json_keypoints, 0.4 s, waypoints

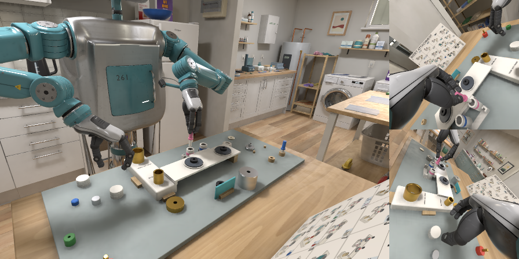R 409 -233 122, 2 2 -100, 71 70 2, 48, tips 15 15 125, 24 78 126, 6 78 126. L 423 45 151, 4 -2 -100, -94 34 -5, 5, tips 16 -35 125, 24 -55 125, 7 -55 126. Base. Camera 898 -439 436, -63 67 -39, 71 70 5
{"right": {"points": [407.4, -235.4, 242.0, 384.9, -257.5, 121.3, 433.6, -209.4, 122.8], "thumb": [14.6, 15.0, 124.7], "index": [23.9, 78.5, 125.7], "middle": [6.3, 78.3, 125.9]}, "left": {"points": [417.9, 47.0, 271.3, 411.5, 49.1, 150.8, 435.0, 40.7, 152.1], "thumb": [15.9, -34.6, 124.7], "index": [24.0, -54.5, 125.2], "middle": [6.8, -54.6, 125.8]}, "base": [0.0, 0.0, 0.000]}

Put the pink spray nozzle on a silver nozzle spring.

{"right": {"points": [407.6, -235.4, 241.9, 385.1, -257.6, 121.1, 433.9, -209.4, 122.6], "thumb": [14.7, 15.0, 124.7], "index": [23.9, 78.5, 125.6], "middle": [6.3, 78.4, 125.8]}, "left": {"points": [418.6, 46.1, 263.2, 414.6, 48.2, 142.8, 433.4, 41.4, 143.7], "thumb": [15.5, -42.1, 122.6], "index": [23.1, -52.6, 124.5], "middle": [6.3, -48.8, 123.1]}, "base": [0.0, 0.1, 0.000]}
